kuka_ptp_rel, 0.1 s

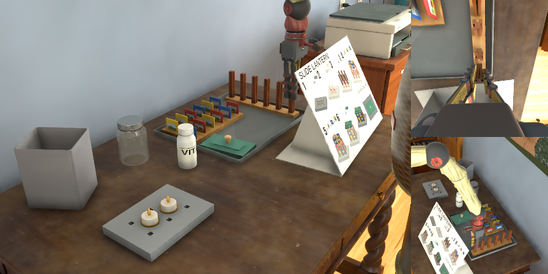R joints 39 38 40 79 0 24 -16, 478 -357 91, -1 0 -100, -38 -93 0, 15. Torso joints 399. Base. Camera 350 1041 629, 27 -85 -45, -96 -28 -3

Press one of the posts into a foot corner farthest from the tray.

PTP_REL {A1 -0.02, A2 -0.95, A3 -0.11, A4 0.59, A5 0.00, A6 0.45, A7 0.02}
GRIP(0.3)
